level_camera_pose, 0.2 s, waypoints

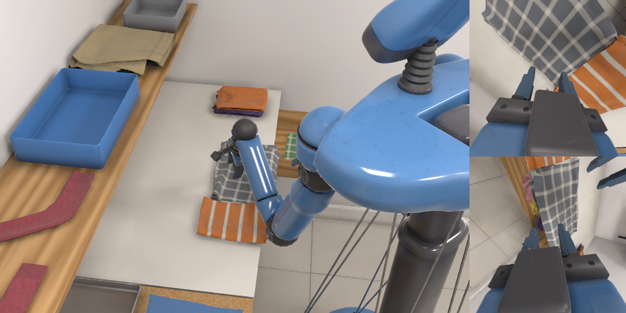R 244 1215 1504, -70 70 16, -68 -72 16, 41. L 21 1207 1485, -12 93 35, 30 37 -88, 49. Base. Camera 2083, 1 62 79, 100 -2 0
R561804626430570516432428516041 L505802621488593535530537412049 B500500500

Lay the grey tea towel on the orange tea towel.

R561808630427566514435425513044 L504802626491595531525533409056
